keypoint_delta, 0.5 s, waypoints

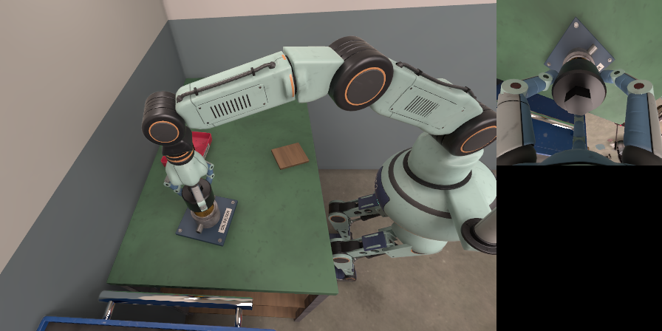R -168 520 328, 0 100 0, 100 0 -7, 71, tips 0 -43 146, 37 22 146, -39 22 146. Base. Camera 671, -5 78 62, 100 6 0

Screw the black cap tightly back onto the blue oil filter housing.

R499539500514501498485500500t500525493i471483489m530481488 B500500500
